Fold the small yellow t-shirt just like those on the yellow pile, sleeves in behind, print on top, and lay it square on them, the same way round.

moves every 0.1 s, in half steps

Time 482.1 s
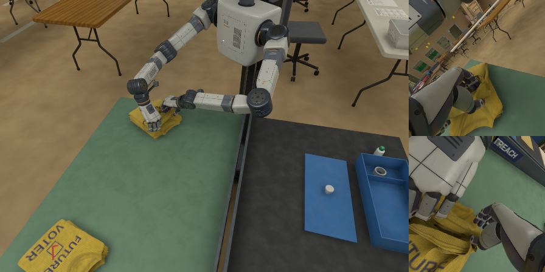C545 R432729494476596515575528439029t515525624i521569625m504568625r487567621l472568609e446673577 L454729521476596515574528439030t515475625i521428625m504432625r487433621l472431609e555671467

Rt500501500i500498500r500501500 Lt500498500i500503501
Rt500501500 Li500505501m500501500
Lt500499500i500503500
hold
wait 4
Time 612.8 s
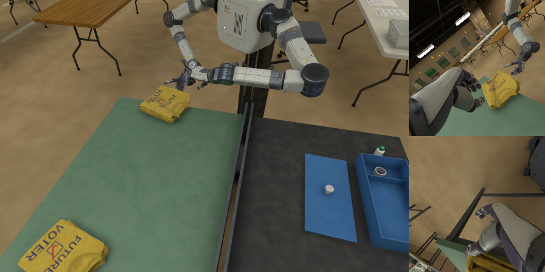C545 R439746596414510450503599514082t515498625i524596626m506595625r490540566l479539560e448666667 L489677509467591527571542443021t515471624i521435625m504435625r487435622l472433609e599639459

R522488474486478514500
R524488476486478512500e502504496
R526488478486478510500
R526486478486480510500
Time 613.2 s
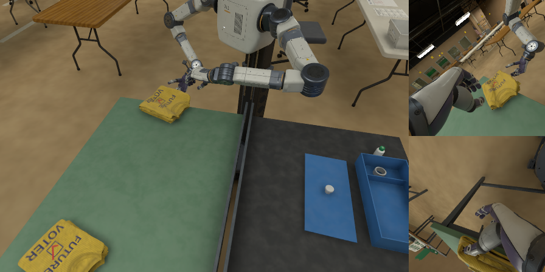C545 R443743591421499438494600505082t515498625i524596626m506595625r490540566l479539560e449667667 L489677509467591527571542443021t515471624i521435625m504435625r487435622l472433609e599639459

R526488480488482508500
R526488482488482508500
R526490484488482506500
R526490486488484504500
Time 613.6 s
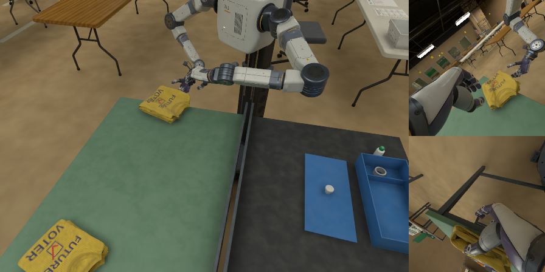C545 R450740587431488428488599494082t515498625i524596626m506595625r490540566l479539560e450668667 L489678509467591527571542443021t515471624i521435625m504435625r487435622l472433609e599639459

R526490488490486504500
R524490490492486504500
R522490490492488504500
R520490492492488504500
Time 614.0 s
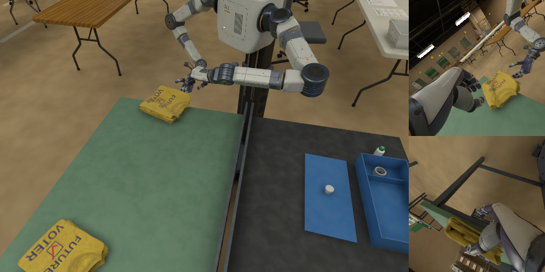C545 R455738584438481424487598487082t515498625i524596626m506595625r490540566l479539560e451668667 L489677509467591527571542443021t515471624i521435625m504435625r487435622l472433609e599639459

R520492492492490502500
R518494494494490502500
R518494494494490502500
R518492494494490502500
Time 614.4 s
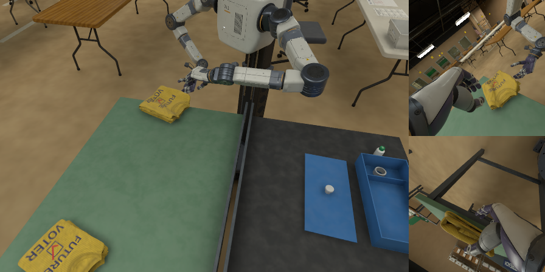C545 R459736583444477420486597482082t515498625i524596626m506595625r490540566l479539560e451669668 L489677509467591527571542443021t515471624i521435625m504435625r487435622l472433609e599639459

R518492494494492502500
R512494496496494502500
hold
hold
R498500498
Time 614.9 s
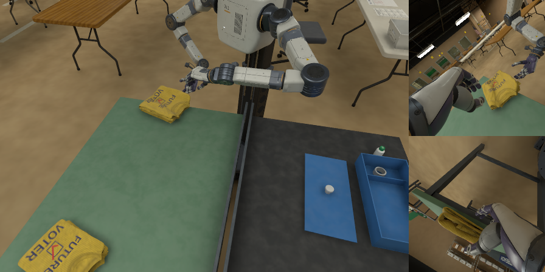C545 R461735582447475419486597479082t515498625i524596626m506595625r490540566l479539560e451669668 L489677509467591527571542443021t515471624i521435625m504435625r487435622l472433609e599639459

R496500494
R496498490
R496498490
R494498488
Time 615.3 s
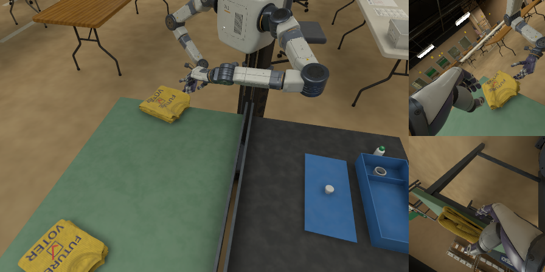C545 R460735581447475419486597479082t515498625i524596626m506595625r490540566l479539560e451669667 L489677509467591527571542443021t515471624i521435625m504435625r487435622l472433609e599639459

R492498484
R490498480
R490498478
R488498476
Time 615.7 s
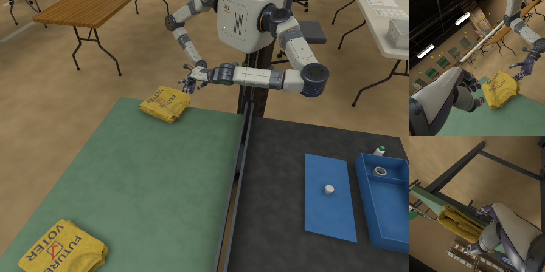C545 R459734577447475419486597479082t515498625i524596626m506595625r490540566l479539560e450670666 L489677509467591527571542443021t515471624i521435625m504435625r487435622l472433609e599639459

R486498474e492502482
R486500474
R486500472 L500500500
R488500474
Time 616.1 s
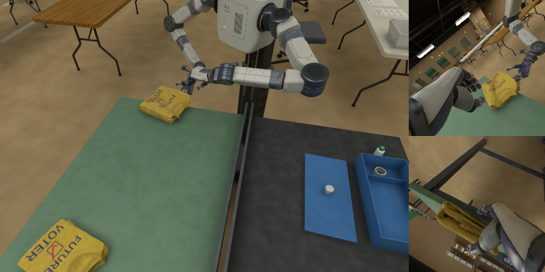C545 R456734571447475419486597479082t515498625i524596626m506595625r490540566l479539560e449670662 L489677509467591527571542443021t515471624i521435625m504435625r487435622l472433609e599639459

R486500476
R488500478
R490500480
R492500484
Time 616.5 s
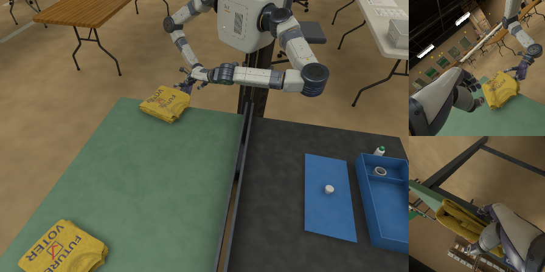C545 R453734567447475419486597479082t515498625i524596626m506595625r490540566l479539560e448671660 L489677509467591527571542443021t515471624i521435625m504435625r487435622l472433609e599639459

R494500486
R494500490
R496500492
hold
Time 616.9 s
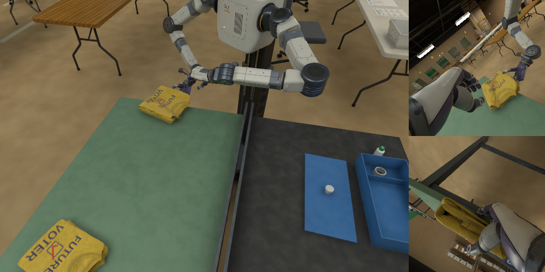C545 R452734565447475419486597479082t515498625i524596626m506595625r490540566l479539560e448672659 L489677509467591527571542443021t515471624i521435625m504435625r487435622l472433609e599639459

hold
hold
Rt500511500i500490500m500488500
hold
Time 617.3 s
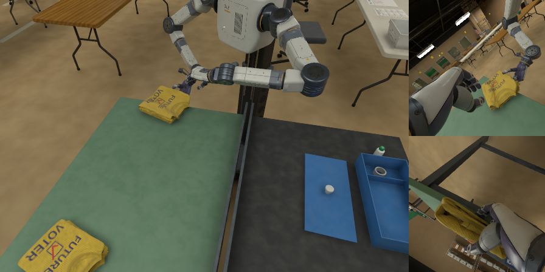C545 R452734564447475419486597479078t515500625i524594626m506593625r490540566l479539560e448672659 L489677509467591527571542443021t515471624i521435625m504435625r487435622l472433609e599639459

Rt500511500i500490500m500488500
Rt500510500i500490500m500503500
Rt500510500i500489500
Rt500501500i500500499m500497500
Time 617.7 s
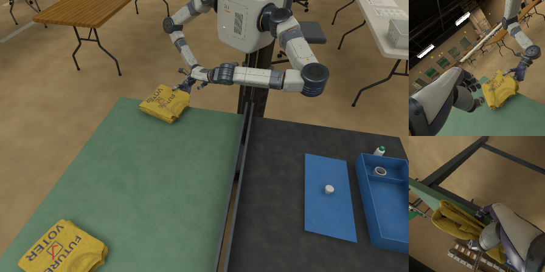C545 R452734564447475419486597479054t515515625i524579626m506589625r490540566l479539560e448672659 L489677509467591527571542443021t515471624i521435625m504435625r487435622l472433609e599639459

Rt500505499i500499499m500489499r500500498l500500498
Rt501511498i499496499m500485498r500500497l500500497
Rt501516497i499491499m500488498l501500497
Rt501514498i499491500m500489499r500500497l501501497
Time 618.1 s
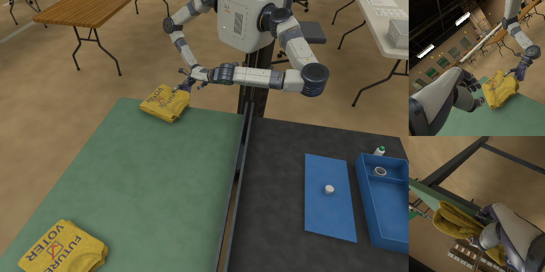C545 R452734564447475419486597479035t516525623i523576625m506575624r490540563l479539557e448672659 L489677509467591527571542443021t515471624i521435625m504435625r487435622l472433609e599639459

Rt501511498i500492499m500490499r500500497
Rt499492502i501500501m500500501r500500502l500500502
R500500498t499490502m500502501r500499503l500499503
R498502498t499490502
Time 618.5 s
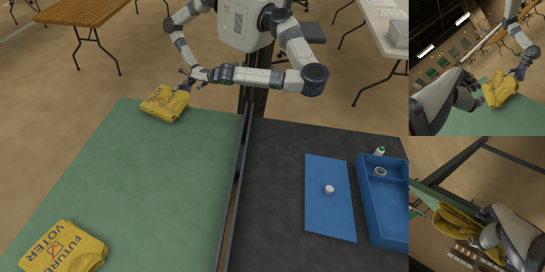C545 R452734564447475419486597479040t515520624i524575626m506575625r491540564l479539558e448672659 L489677509467591527571542443021t515471624i521435625m504435625r487435622l472433609e599639459

R498504498t500494500r500500502l500500502
R498506498t500499500
R500506498t500502500
R500506498t500503500
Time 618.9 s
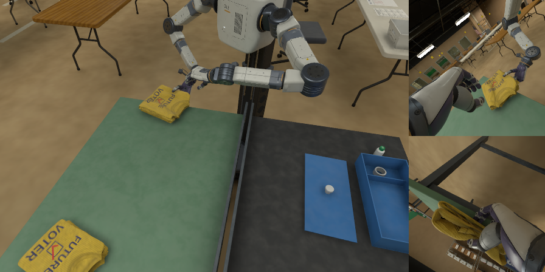C545 R452736564447475419486597479044t515516625i524576626m506576626r491540566l479539560e448673658 L489677509467591527571542443021t515471624i521435625m504435625r487435622l472433609e599639459

R500506498
R498506498i500499500
R498506498m500499500
R498506498i500498499
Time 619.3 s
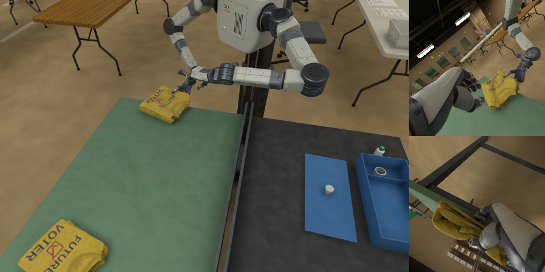C545 R451737563447475419486597479043t515518625i524576626m506576626r491540566l479539560e449673658 L489677509467591527571542443021t515471624i521435625m504435625r487435622l472433609e599639459

R500506498m501499499
R500506498
hold
Ri499499500m500499500
R500500500
Rm499499500
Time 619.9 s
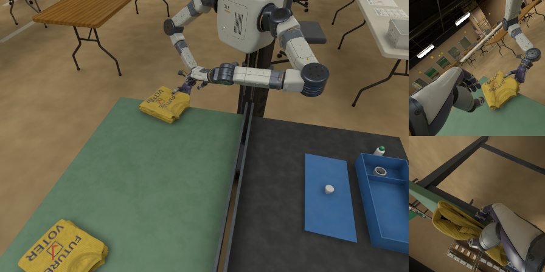C545 R451738563447475419486597479042t515518625i523575625m506575625r491540566l479539560e449674657 L489677509467591527571542443021t515471624i521435625m504435625r487435622l472433609e599639459

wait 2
R500502500t500506499i500501500m500500501
R500504500
R500506500
R500506500t500504500m500500499
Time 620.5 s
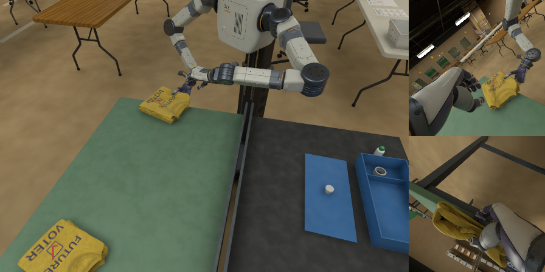C545 R451738563447475419486597479038t515522624i523576625m506575626r491540566l479539560e449674657 L489677509467591527571542443021t515471624i521435625m504435625r487435622l472433609e599639459

R500506500
R500506500
R500506498t500504500
Rt500505500
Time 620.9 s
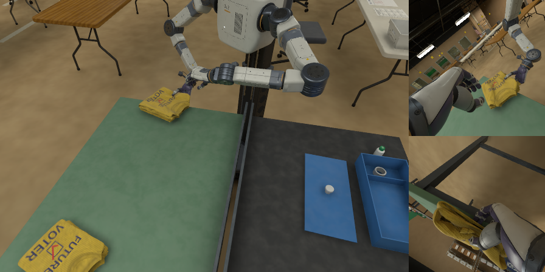C545 R451740563447475419486597479038t515523624i523576625m506575625r491540566l479539560e449675656 L489677509467591527571542443021t515471624i521435625m504435625r487435622l472433609e599639459

L500500500
R498500500t500505500
Rt500505499
Rt500506499
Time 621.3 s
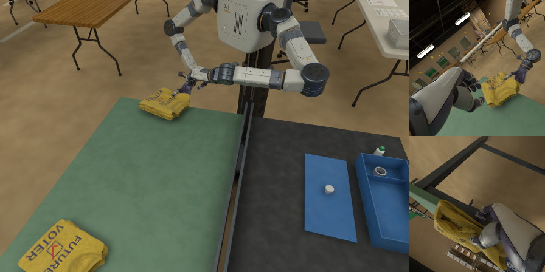C545 R451740563447475419486597479035t515525625i523576625m506575625r491540566l479539560e449675656 L489677509467591527571542443021t515471624i521435625m504435625r487435622l472433609e599639459

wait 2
Rt500504500
hold
Rt500504500
Rt500505499
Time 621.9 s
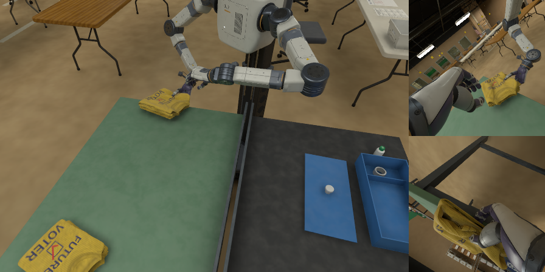C545 R451740563447475419486597479033t515527625i523576625m506575625r491540566l479539560e449675656 L489677509467591527571542443021t515471624i521435625m504435625r487435622l472433609e599639459

Rt500506499
Rt500503499
Rt500507498i500498500m500498500r499500498l500500499
Rt501512496i500495499m500495499r500500497l500500497
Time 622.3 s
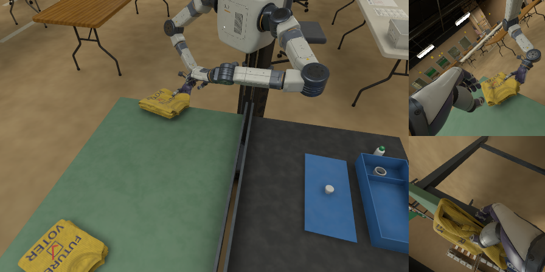C545 R451740563447475419486597479032t515528625i523576625m506575625r491540566l479539560e449675656 L489677509467591527571542443021t515471624i521435625m504435625r487435622l472433609e599639459

Rt501518494i500492499m500493498r500500497
Rt501516495r500500497l501500497
Rr500500497l501501498
Rm500495499r500500497l501501498
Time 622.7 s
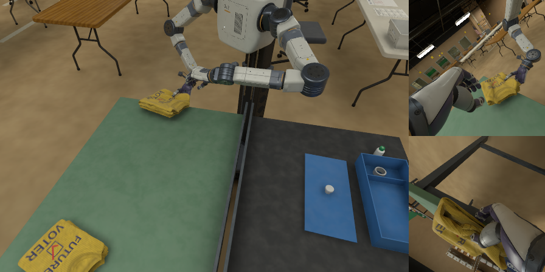C545 R451740563447475419486597479026t515531624i524573625m506572624r490540562l479540556e449675656 L489677509467591527571542443021t515471624i521435625m504435625r487435622l472433609e599639459

Rr500500497l500500498
Rr500500497l500500498
Rt501515495m500495499l500500498
Ri499494499r500501498l500501498
Rl500501498
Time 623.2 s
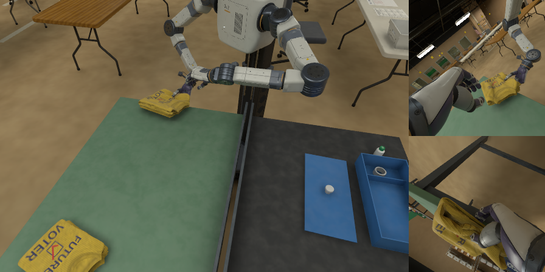C545 R451740563447475419486597479026t515531624i523573625m507572624r490541558l479541552e449675656 L489677509467591527571542443021t515471624i521435625m504435625r487435622l472433609e599639459

Rr500501498
Rr499501498l500501499
hold
Rr499501499
Rr500502499
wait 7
R500498500
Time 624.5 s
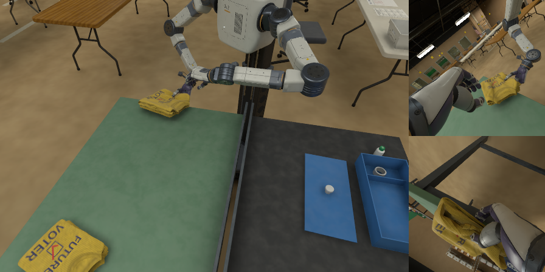C545 R451740563447475419486597479026t515532624i523573625m507572624r490543556l478542551e449675656 L489677509467591527571542443021t515471624i521435625m504435625r487435622l472433609e599639459

R500496500
R500494500
R500492498
R500490498498500500500
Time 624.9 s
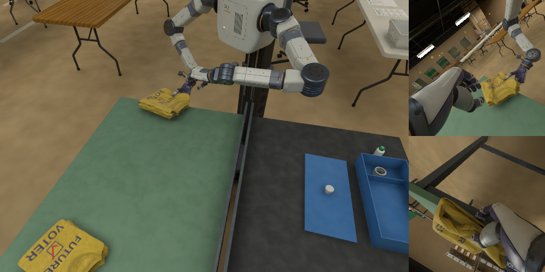C545 R451739563447475419486597479026t515532623i523574625m507573625r490543556l478542551e449674657 L489677509467591527571542443021t515471624i521435625m504435625r487435622l472433609e599639459

R500488500
R500486500
R500486500
R500486500
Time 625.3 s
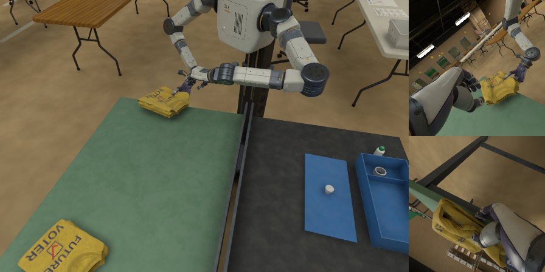C545 R451736563447475419487597479026t515532623i523574625m507573625r490543556l478542551e449673658 L489677509467591527571542443021t515471624i521435625m504435625r487435622l472433609e599639459

R500484500
R500484500m499494498
R500486500
R500490500e494496498
